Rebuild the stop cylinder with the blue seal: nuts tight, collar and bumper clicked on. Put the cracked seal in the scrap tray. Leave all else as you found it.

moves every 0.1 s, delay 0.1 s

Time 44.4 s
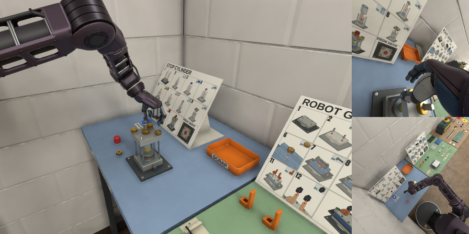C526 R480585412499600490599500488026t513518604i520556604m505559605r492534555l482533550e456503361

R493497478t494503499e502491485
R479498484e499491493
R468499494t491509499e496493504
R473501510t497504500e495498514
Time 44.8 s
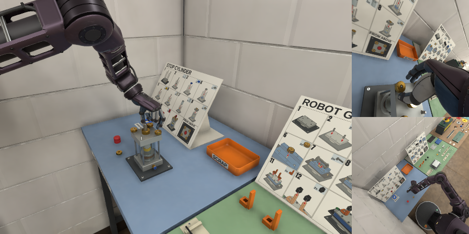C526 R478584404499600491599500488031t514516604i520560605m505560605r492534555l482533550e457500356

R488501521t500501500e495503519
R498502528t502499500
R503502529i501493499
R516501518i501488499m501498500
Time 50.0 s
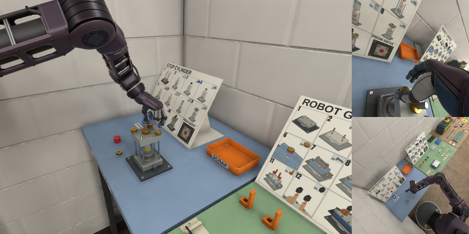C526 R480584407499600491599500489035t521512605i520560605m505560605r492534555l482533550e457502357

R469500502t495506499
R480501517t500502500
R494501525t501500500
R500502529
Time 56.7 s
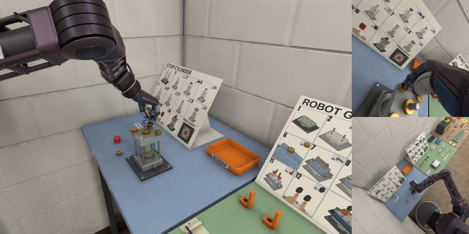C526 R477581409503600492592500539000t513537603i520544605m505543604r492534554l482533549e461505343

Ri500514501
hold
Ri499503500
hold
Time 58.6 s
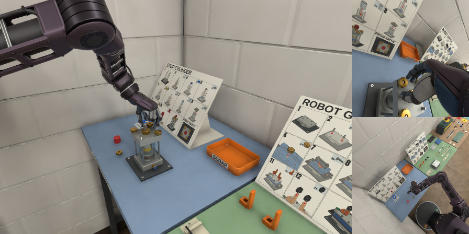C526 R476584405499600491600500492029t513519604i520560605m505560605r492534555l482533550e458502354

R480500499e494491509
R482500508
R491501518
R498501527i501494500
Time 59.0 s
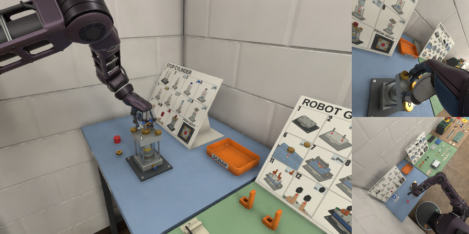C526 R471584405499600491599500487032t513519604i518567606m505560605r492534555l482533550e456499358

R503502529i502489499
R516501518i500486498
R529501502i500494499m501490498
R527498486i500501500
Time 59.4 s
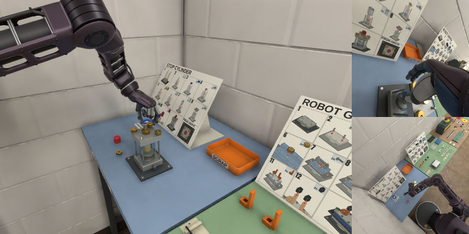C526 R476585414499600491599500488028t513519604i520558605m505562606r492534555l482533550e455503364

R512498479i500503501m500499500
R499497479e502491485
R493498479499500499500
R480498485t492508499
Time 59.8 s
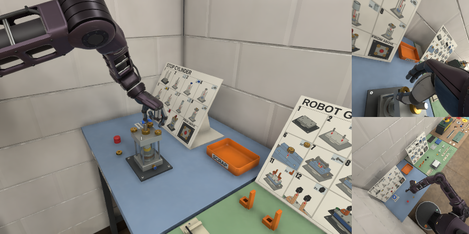C526 R480584407498600492599501488036t518511605i520560605m505560605r492534555l482533550e457502357

R468499496t495510499
R472500511t499503500
R487501521t501500500
R498502527
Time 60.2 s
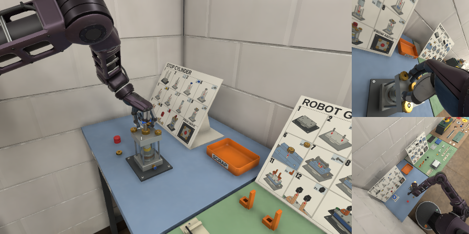C526 R472584405500600491599499488030t511520604i519566606m505560605r492534555l482533550e456500358

R503502527i501490499
R515502517i500489499
R528501502i500496499m501491498e504505494
R525499486i499500500e506499484
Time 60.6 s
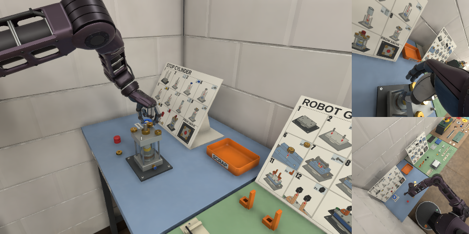C526 R476585414499600491599500488028t512519604i520559605m505561606r492534555l482533550e455503364

R512498479i500502501m500499500e505495482
R499497478i500502500m500501500
R493497479i500501500
R480498484t492507500
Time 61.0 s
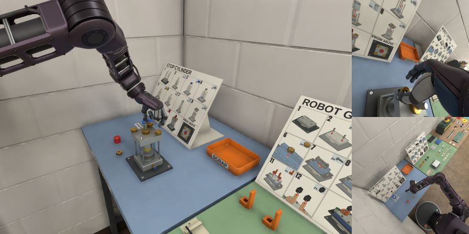C526 R480584407499600491599500489036t518511605i520560605m505560605r492534555l482533550e457502358

R469499496t495509499
R472500511t499503500
R487501522t501500500
R498502527e494505522
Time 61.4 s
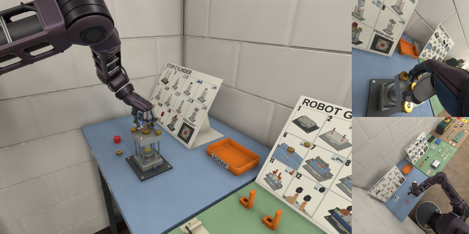C526 R472584405499600491599499488030t511520604i519565606m505560605r492534555l482533550e457500357

R503503528i501490499
R515502517i500489499m501496500
R528501501i500496500m500491499
R526498486i501500500
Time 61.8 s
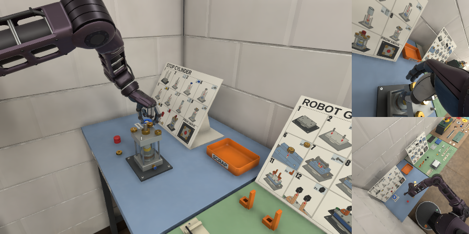C526 R476585414499600491599500488029t512519604i520559605m506562605r492534555l482533550e455503364

R512498479i500502500m500499500
R499497479m500501500
R494498479
R489499487t491508499e499492494
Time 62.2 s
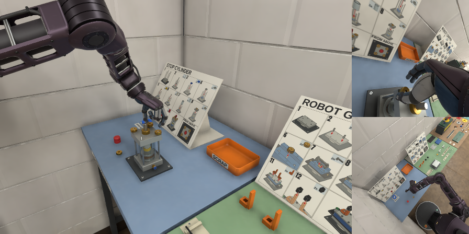C526 R480584407499600491599500488037t518510605i520560605m505560605r492534555l482533550e457503357

R486500499t495510499
R488500511t499504499
R494500515t501500500
R498500511
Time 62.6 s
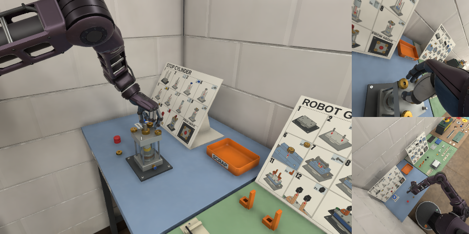C526 R477584407499600491599500488027t511520604i520560605m505560605r492534555l482533550e457501357

hold
hold
hold
hold
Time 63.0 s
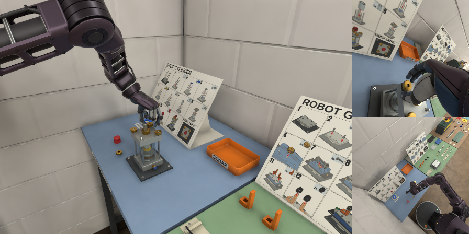C526 R477584408499600491599500488028t512519604i520560605m505560605r492534555l482533550e456502359

Rt501504500i500496500m500495500
hold
Rt500504500i500496500m500495500
Rt500504500i500496500m500495500
Ri500496500m500495500
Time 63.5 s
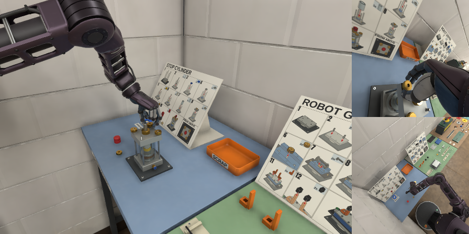C526 R477584408499600491599500488021t513523604i520557605m505556605r492534555l482533550e456502359

Rt500504500i500496500m500495500
Rt500499500i500495500m500500499
Rt500504499i500499500m500498499
Rt501511497i499496499m500495498r500500498l501500499
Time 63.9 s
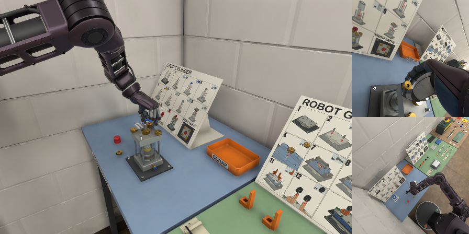C526 R477584408499600491599500488017t512523605i520553605m505553606r492534555l482533550e456501359

Rt502515496i499495498m500493498l501500498
R499499500500496500500r500500497
R499499500500489500500t501514496i499494498m500492497l500500498
R499498500500482500500r500500498l500500498
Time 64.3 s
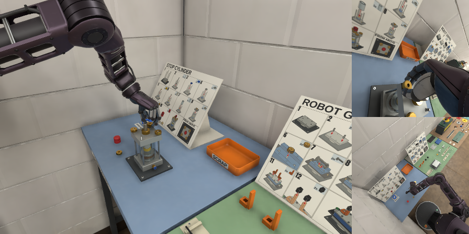C526 R477584408499600491599500490014t513525604i520553605m505552605r492534553l483533548e456501359

R498498500500480500500i499494498r500500498
R498497500501480500500m499493497r500500498l500500498
R498497501501480500500e506503479
R499497501500481500500r500500498l500501498e507506477
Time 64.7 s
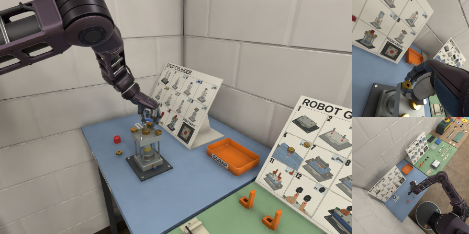C526 R477584408501600491599500515014t513525604i520552605m505552605r492534551l482533546e458500353

R499497500500482500500e508512476
R499496500500487500500
R498497500r500501498l500501499e504508488
R498496501e503507493
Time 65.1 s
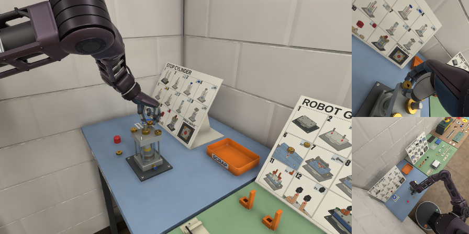C526 R477583408503600492592500538014t513525604i520552605m505551605r492534549l482534544e461503345

R499495501e502505494
R499495500e501502496
Rr499501499l500500499e501502497
hold
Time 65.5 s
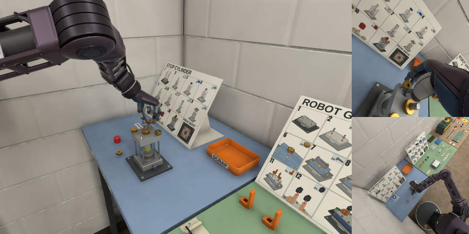C526 R477581408503600492592500539014t513525604i520552605m505551605r492535548l482535543e461505343

hold
hold
R497489501t501512496m500494498r500501500
R493479503t501511497i499495498m500495498
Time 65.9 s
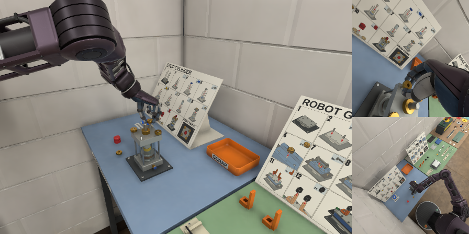C526 R477581408503600492592500539014t513525604i520552605m505551605r491535547l482535542e462506342

R478477508t500510497
R462483514e492484520
R451491519500501499500t500509498i499495499e487479534
R447497520e481475543
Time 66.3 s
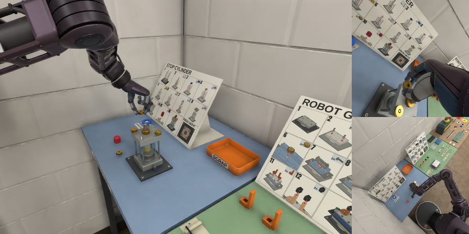C526 R467573412503600492592500539014t512525604i520552605m505552605r491536547l482535542e460501345

R447503519t501510497e478480547
R449510518500501500500t501512496e481493545
R456523516t501513496i499494498m500494498e485509544
R464536513500501501500e484515544
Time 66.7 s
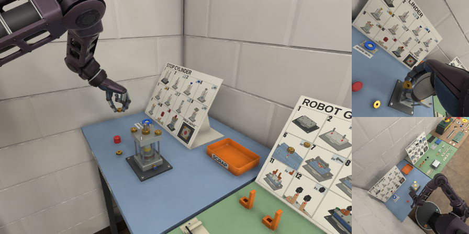C526 R446576419504600493593499537014t512525604i520552605m505552605r491536547l482535542e452493363

R478547509t501512497e488523538
R489552504
R496555501500500500500
R499555500e504552513
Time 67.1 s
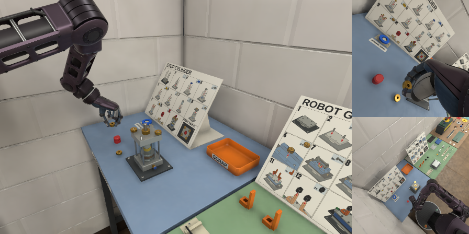C526 R439595422503600492593500537014t512525604i520552605m505552606r491536547l482535542e447503377

R499550500e508554502
R499544500e506549499
R499533499
R500521499
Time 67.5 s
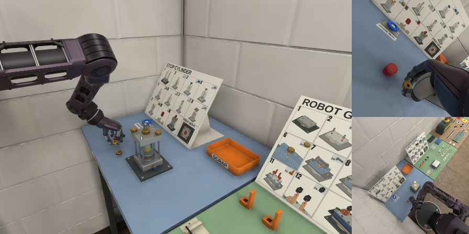C526 R439614422503600492593500537014t512525604i520552605m505552606r491536547l482535542e449523380

R499510500
Rt501508498i499496499m501496498
Rt501509497
Rt501510497m500495498
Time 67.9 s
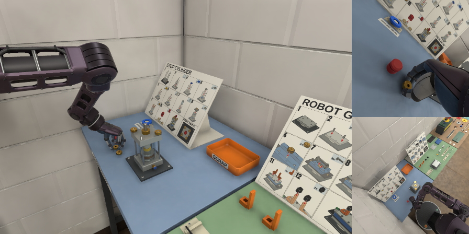C526 R439618422504600492593500537014t512525605i520552605m505552606r491536547l482535542e449528380

R499501500t502512497i499495499
Rt501506499i499497499m500497499
Rt500500501i501500500m501500500
Rt500498500i500502500m500502500
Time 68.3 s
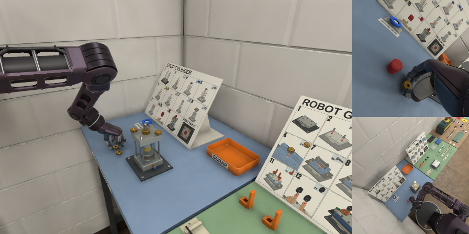C526 R439618422504600493593499537015t512525605i520552605m505552605r491536547l482535542e449528380

Rt500496500i500504500m500504500
Rt500492500i500507500m500508500r500500501l500500501
Rt500492500i499508500m500508500r500497503l500498504
Rt501492500i499508501m500505500r500498505l500499503
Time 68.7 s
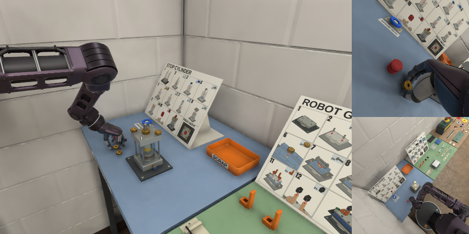C526 R439618422504600492593499537023t512521604i520556605m506558606r491536547l481535543e449528380

Ri499507500m500501499r500499503l501499505
Rt501496500r500500502
Rm500499500r500500502l501499503
Rt500501500i501501500r500500504l500499502
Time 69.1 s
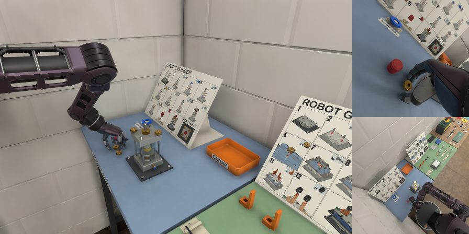C526 R439618422504600492593499537033t513516604i519563605m506561605r492534552l482533548e449528380

Rt500505500i501499501m500499500
R499494500t501510499i500496500m500497499r500501500l500500499
R499483500t501514497i500494499m499495498r500500498l501500498
R500468500t501511498i500494499m499495499e503473495
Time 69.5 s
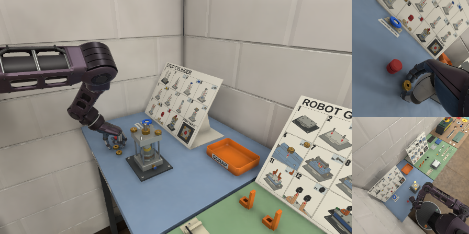C526 R439616422503600492593500537025t513522604i520561605m506559605r492534554l482533549e449528380

R500454500t499494501i500500501m500502501r500500502l500500501e502462494
R499445500i500502501r500500502e500453491
R499440500t499491502e494444492
R502443498499498500500r500500501l500500501e493445486
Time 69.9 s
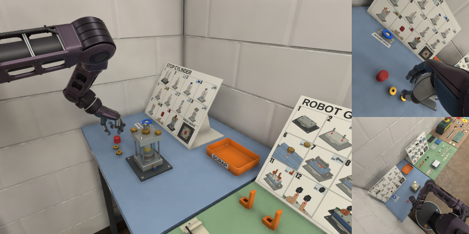C526 R439598422504600493593499537026t513520604i520559605m505559605r492534555l482533549e450514378

R508442496500495500500m500501500e497450475
R517451490500491501500
R527463483501486501500e515477445
R534478480501482502500
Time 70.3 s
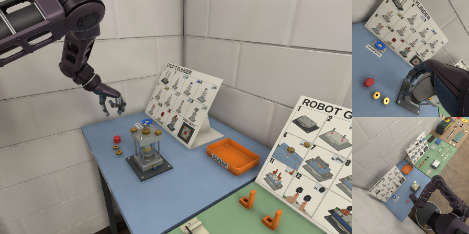C526 R444577419504600493589500545029t512518605i520560605m505560605r492534555l482532550e450495368

R537489479501480502500
R537495479501480501500e518513439
R536498479501480501500e517524438
R536500479501481501500e512528441
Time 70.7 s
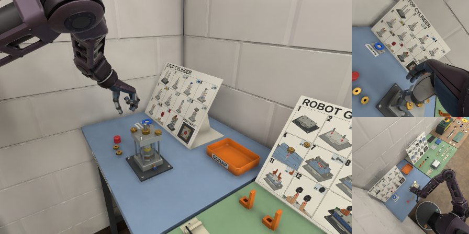C526 R458573411503600496574501567029t512518605i520560605m505560605r492534555l482532550e457494344

R537500479501480501500e506527447
R536500479501480501500e501522455
R536500479501480501500e499520463
R536501479501480501500e498518470
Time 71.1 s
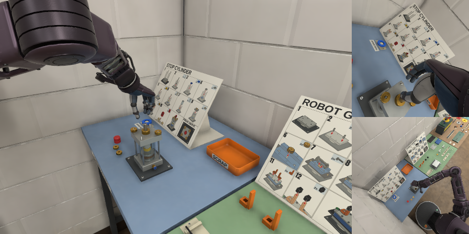C526 R473573403502600498553501584029t512518605i520560605m505560605r492534555l482532550e461504323

R536503479501480501500
R530508483501484501500
R520517489501489500500
R508517495500494500500
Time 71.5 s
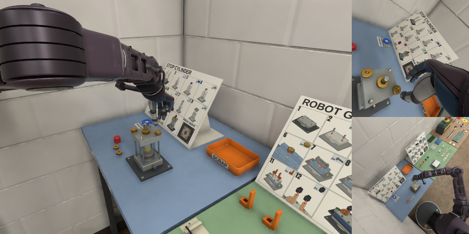C526 R487575396500600500532501595029t512518605i520560605m505560605r492534555l482532550e460510314

R502510499
hold
hold
hold
R499505500
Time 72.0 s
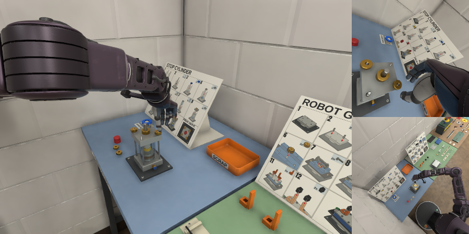C526 R488579395500600500529501596029t512518605i520560605m505560605r492534555l482532550e461514314

R498511500
R498515500
R498513499
R498508490501500499500
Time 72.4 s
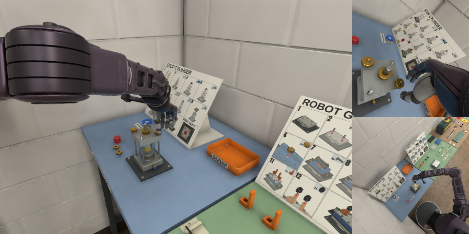C526 R488583395500600499529501596029t512518605i520560605m505560605r492534555l482532550e461516314

R496503481
R488500485
R479499497
R472499507i501494499
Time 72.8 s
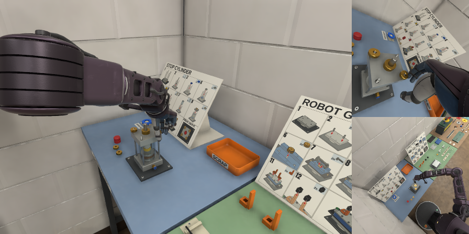C526 R488585390501600501529499596032t512519605i519565606m505560605r492534555l482532550e460517309

R470499513i503490499e501502502
R482499523i503485499e506502517
R498500531i501489499m502491499
R515500525i500499500m501493499
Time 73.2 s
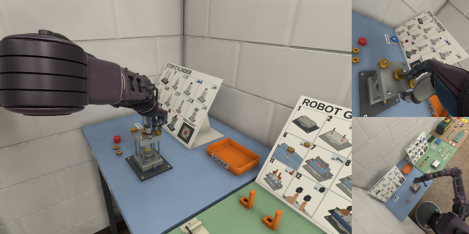C526 R480585394501600500530499596031t512518605i520560605m505565606r492534555l482532550e460517311

R521501510i500502501m500498500
R521500497
R519499490t495503499i500502500m500501500
R512500477t489505500
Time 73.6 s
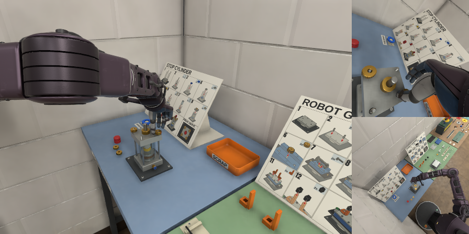C526 R486585400500600500529500596032t523515605i520559606m505559605r492534555l482532550e462518318

R501500468t489509499
R486500476t495505499
R476498493t499501500
R471499506t501499500
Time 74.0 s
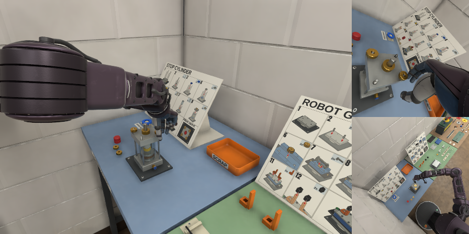C526 R488585390501600501529499596029t512520604i520564606m505560605r492534555l482532550e460519309

R470500512i502491499e502496507
R483500522i501487499e506495519
R499500530i500492499m501491498
R515500524i500499500m500494498
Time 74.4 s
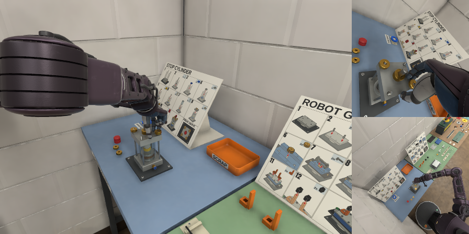C526 R480585395501600500529499596030t513519604i520560605m505564606r492534555l482532550e461517311

R521500510i500502500m500499499
R521500497m500501500
R519499489
R512500476t490504500m500501501
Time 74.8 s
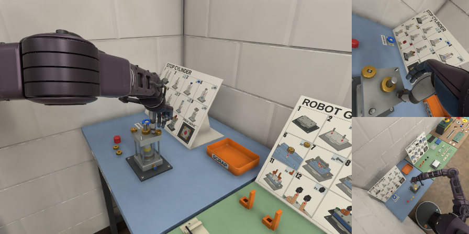C526 R486585400500600500529500596032t524515605i520560605m505559604r492534555l482532550e462518318

R501500468t489508500
R486501477t494505499
R476499494t498501500
R472499506e499494499
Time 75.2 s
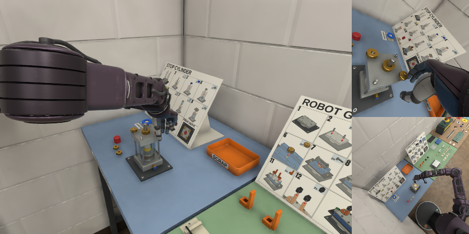C526 R488585390501600501529499596030t513519605i520563605m505560605r492534555l482532550e460519309

R470499512t501499500i502491500e501495504
R483499522e506496519
R499500530i500493500m501491498
R515500524i500499500m501495499
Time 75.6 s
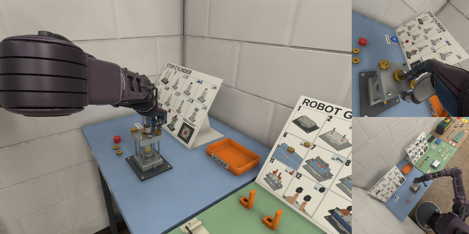C526 R480585395501600500529499596031t512519604i520560605m505564606r492534555l482532550e461517311

R520501509i500501500
R521500496500500500500m501500500
R520500489t495503500m500501500
R513500477t492504500
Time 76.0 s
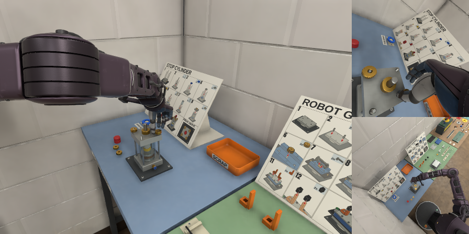C526 R485585400500600500529500596032t523515605i520560606m506559605r492534555l482532550e462518318

R501500468t491508499
R485500476t495505499
R476499493t497501500e496495490
R471499506t499499500
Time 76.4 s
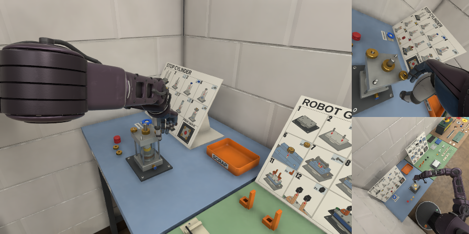C526 R488585390501600501529499596030t513519604i519563606m505560605r492534555l482532550e460519309

R471499513i503491499
R482500522i502487499
R499500530i500493499m501491499
R515500524i500499500m500495499
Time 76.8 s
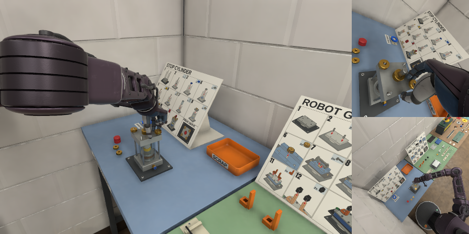C526 R480585395501600500529500596031t512518604i520560605m505564606r492534555l482532550e461517311

R521501509i500501500m500499500
R521500496i500502500
R520500492t495504500
R516500495t493507500
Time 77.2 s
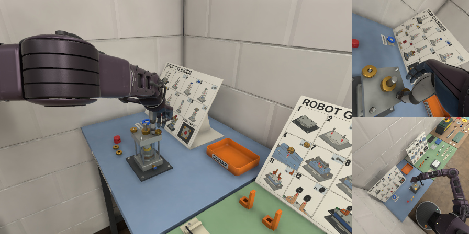C526 R486585400500600500529500596034t521513605i520559605m505560605r492534555l482532550e462518318

Rt493510499
Rt496505499
Rt498501500
Rt500499500
